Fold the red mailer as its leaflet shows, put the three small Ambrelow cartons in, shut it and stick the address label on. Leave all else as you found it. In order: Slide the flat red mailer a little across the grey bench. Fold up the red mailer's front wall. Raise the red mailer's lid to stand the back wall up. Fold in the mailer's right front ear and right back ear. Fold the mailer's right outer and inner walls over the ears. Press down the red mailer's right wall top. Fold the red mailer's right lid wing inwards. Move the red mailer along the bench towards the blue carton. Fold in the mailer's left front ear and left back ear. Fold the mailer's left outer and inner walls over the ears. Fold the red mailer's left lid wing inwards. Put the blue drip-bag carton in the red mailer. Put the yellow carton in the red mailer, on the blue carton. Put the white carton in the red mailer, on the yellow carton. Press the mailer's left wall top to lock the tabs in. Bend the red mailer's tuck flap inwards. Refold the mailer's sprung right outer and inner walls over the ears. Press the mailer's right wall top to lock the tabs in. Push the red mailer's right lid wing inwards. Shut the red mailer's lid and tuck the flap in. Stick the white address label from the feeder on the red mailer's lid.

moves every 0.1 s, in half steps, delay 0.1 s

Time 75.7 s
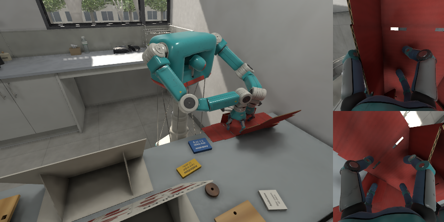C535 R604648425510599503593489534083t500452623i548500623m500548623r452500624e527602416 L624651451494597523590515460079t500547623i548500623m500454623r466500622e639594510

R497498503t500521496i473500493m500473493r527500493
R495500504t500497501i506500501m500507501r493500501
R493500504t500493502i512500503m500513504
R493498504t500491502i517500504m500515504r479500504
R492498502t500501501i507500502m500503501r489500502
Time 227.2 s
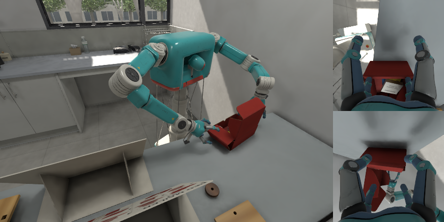C535 R555635398581552526505449586093t500446623i553500623m500553623r447500623e462555379 L629636437496600498598504481126t500573623i573500623m500428623r427500623e644579510

R507500502t500501500i501500500m500500499r499500500
R514506504i500500501m500499500r501500500
R523514508
R533520511t500501500i499500500m500499500
R539522513t500503500i496500500m500495500r503500500
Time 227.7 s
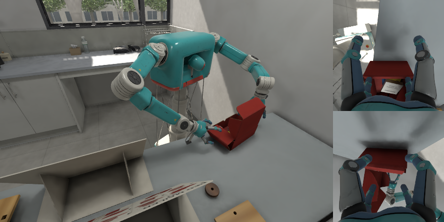C535 R557637399581552526505449586093t500447623i554500624m500553623r447500623e463558379 L629636437496600498598504481126t500573623i573500623m500428623r427500623e644579510

R539522511500502500500t500508500i488500500m500487500r512500500 Lm500519506
R532516509t500501500i499500500m500498500r501500500
R519508507t500508500i488500499m500488499r512500499
R512502505497500503500t500499500i500500499m500502500r499500500 Lm500519505
R508498506495500506500t500502500i492500499m500492499r508500499
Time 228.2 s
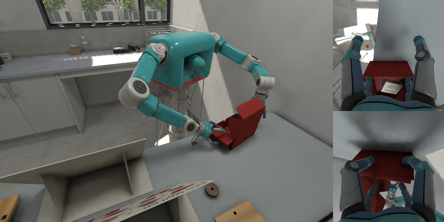C535 R566642402581552526506449586080t500452623i547500623m500545623r453500623e468568379 L629636437496600498598504481126t500573623i573500623m500428624r427500623e644579510

R508494506495500510500t500499500i502500500m500504500r497500500
R508494506490500516500
R511492507487500519500i504500500
R511494509487500521500t500501500i502500500m500501500r499500500
R511494509488502522500 Lm500518505
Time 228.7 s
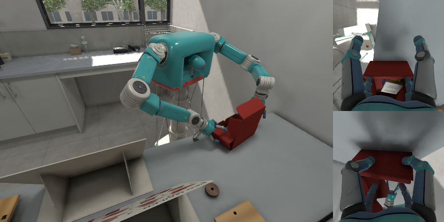C535 R568641404573565521511459590079t500453623i547500623m500546623r454500623e469569379 L629636437496600498598504481126t500573623i573500623m500428623r427500623e644579510

R512494507486502523500
R513496509485500521500i499500500
R513496509485500521500t500501500i500500501m500499500r501500500e544488493
R513498509488500522500t500503500i495500500m500495500r505500500
R514498506488498522500t500507499i489500499m500489499r511500499 Lm500518504r511500503
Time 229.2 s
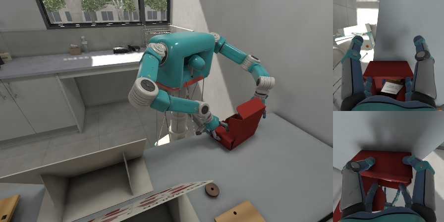C535 R570641406560579512518472594078t500454623i548500623m500546623r454500623e477567378 L629636437496600498598504481126t500573623i573500623m500428623r427500623e644579510

R514500506488498522500t500513498i479500497m500481497r519500497
R514502504488500522500t500516496i474500494m500476494r523500494
R513506502490500524500t500499501i499500500m500504501r496500501
R513508500492498521500t500496502i501500502m500508503r492500503 Lm500518505
R511512497493498519500i502500502m500511504r489500503 Lr511500504
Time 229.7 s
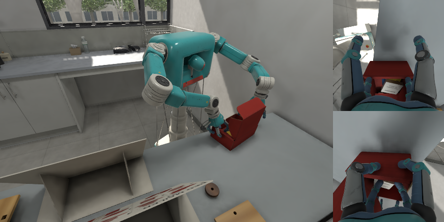C535 R573642407541591502521488597053t500466622i537500622m500532621r470500621e491564378 L629636437496600498598503481126t500573623i573500623m500428623r427500623e644579510

R507514496495498518500t500500501i501500501m500503501r499500501
R503516497494500516500t500503499i495500499m500495499r505500499
R501518496494500516500t500508498i487500497m500485497r512500497
R501518496494500516500t500508498i486500497m500484497r512500497 Lm500517506
R503512497494500514500t500508498i487500497m500486497r511500497 Lr511500504
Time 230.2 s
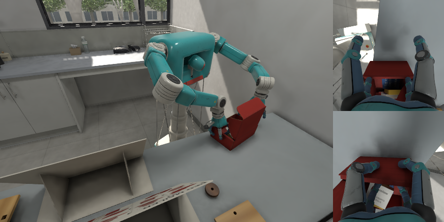C535 R573646406526597498521496598052t500468622i534500622m500533622r472500621e500563379 L629636437496600498598503481126t500573623i573500623m500428623r427500623e644579510

R501506498491498513500t500508499i487500498m500490498r509500498
R498504499489498512500t500508499i487500497m500492499r510500498
R498502499489500512500t500508498i487500496m500492498r510500497
R500498500491500511500t500509498i487499496m500491498r511499497
R500496500494500508500t500509497i487499496m500489496r510499496 Lm500517505
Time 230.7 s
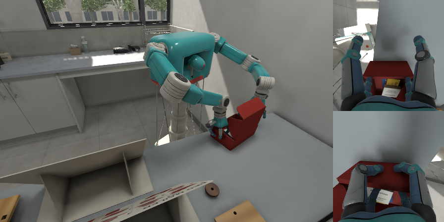C535 R572648405515598490520507598031t500476621i524500621m500520620r482500620e507562381 L629636437496600498598504481126t500573623i573500623m500428624r427500623e644579510

R500494500495502506500t500509497i487499496m500489496r510499496
R500494500495502506500t500510496i486499495m500490496r510499496
R502492499497500505500t500510497i486499495m500492497r509499497 Lr510500504
R502494499499500502500t500510497i486499494m500492497r510499497
R502494499t500510496i485499493m500491496r510499496 Lm500517504
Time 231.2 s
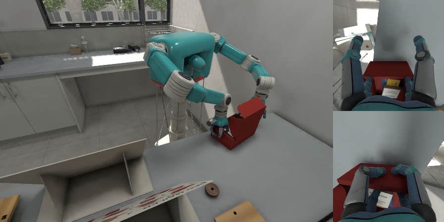C535 R572647405508599485519513597013t500484620i517500620m500510617r490500618e511561382 L630636437496600498598503481126t500573623i573500623m500428624r428500623e644579510

R499494498t500511494i484499491m500489494r512499493
R499494498i483498491m500488493r513499492
Rt500508495i487498493m500492495r509498494 L500524506506500492500r510500503
Rt500508496i487498493r509498495 Lm500516505
R499496496i487498493r509498495
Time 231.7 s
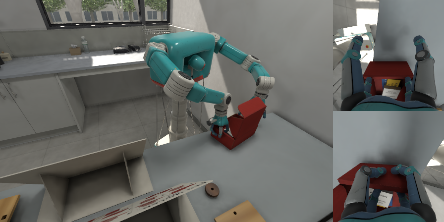C535 R572646405508599485520513597012t500484620i516500620m500510618r490500619e511561382 L630636437496600497598503481126t500573623i573500623m500427623r428500624e644579510

Ri487498493r509498495
R497496497t500509495i485498493m500490494r510498494
R497496497t500511494i483498491m500487492r513498492
Rt500513492i480498488m500485489r516498490
Rt500514492i479498487m500483488r517498489 Lr509500503
Ri479498487r517498489
Ri479497487r517497489
Ri479497487r517497489
Ri479497487r517497489
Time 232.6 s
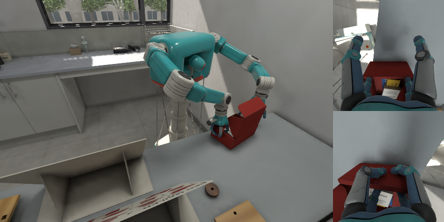C535 R572646405508599486519513597011t500485620i516500620m500510618r490500619e511561382 L630636437496600497598503481126t500573623i573500623m500427623r427500623e644579510

Ri479497487r517497489
R497502497i479497487r517497489
R497506497i479497487r517497489
R497510497i479497487m500483487r517497489
R497512497500498500500i479497487r517497489
R497514497i479497487r517497489
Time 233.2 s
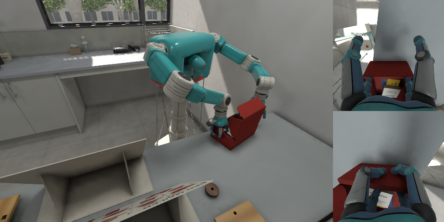C535 R571648404509599486519513597011t500485620i516500620m500510618r490500619e510562382 L629636437496600497598503481126t500573623i573500623m500427623r427500623e644579510

R497514497499498502500i479497487r516497490
R497516497i479497487r516497490 Lr509500503
R497516497501500502500i479497488r516497490
Ri479497487m500483488r516497490
R497514497t500512493i481496489m500484490r514496492 Lm500515505
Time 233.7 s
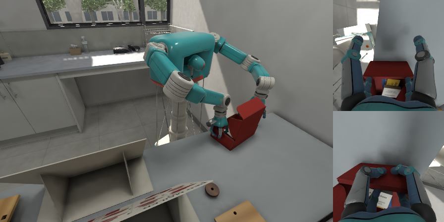C535 R571648404509598485518513597012t500485620i516500620m500510617r490500618e511562382 L629636437496600498598503481126t500573623i573500623m500428623r427500623e644579510

Rt500510494i484496491m500487492r512496494
Rt500507496i489498494m500491495r508498496
Rt500502499i497499499m500497499r502499499 Lm500515505
Rt500499500i501500500m500501500r499500500
R498512499t500498500i502500500m500502500r498500500
R498508499t500499500i501500500m500501500r499500500
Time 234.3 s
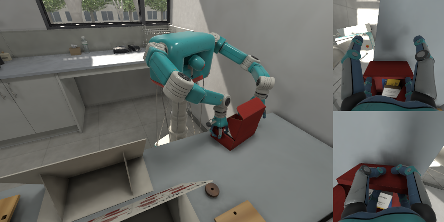C535 R571648404509599485518513597014t500483620i517500620m500511617r489500619e510562382 L629636437496600498598504481126t500573623i573500623m500428624r427500623e644579510

R499500498t500499500i502500500m500502500r499500500
R498492499t500494501i506500501m500506502r492500501 Lm500515505
R499488498t500489502i509500502m500514504r485500503
R500482500t500492502i507500502m500515505r484500504
R499468502498500499500t500492502i509500502m500515504r486500503
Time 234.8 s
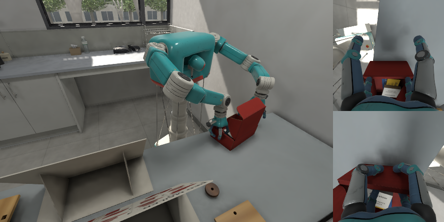C535 R571648404508599485518513597027t500477621i522500621m500518619r482500620e510562382 L629636437496600498598504481126t500573623i573500623m500427624r427500623e644579510

R493454504495500497500t500494501i507500501 Lm500515504
R487438506t500493501i508500501m500507501r493500501
R483434507498500499500e483454491
R483444505t500497500m500503500e483460493
R485464505e488472495
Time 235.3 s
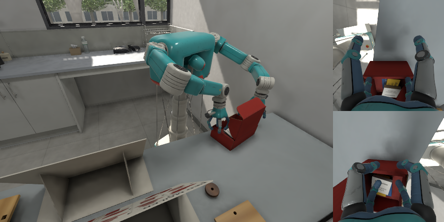C535 R568634405510598482518515597054t500466623i533500623m500533623r466500623e507554380 L629636437496600498598503481126t500573623i573500623m500427623r427500623e644579510

R492482502e493488498
hold
hold
hold
hold
R499498498501500498500i501500500m500501500r499500500
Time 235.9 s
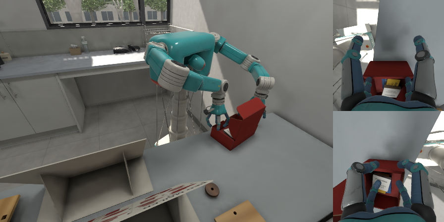C535 R566630406510598483519515597056t500465623i534500623m500535623r466500623e505550379 L629636437496600498598503481126t500573623i573500623m500427623r427500623e644579510

R491494490508498491500t500499500i502500500 Lm500514505
R482490482514496483500t500498500m500502500r498500500
R475488474520496477500i502500500
R470488471523496472500t500498500i502500500m500502500r498500500
R468488470525496472500
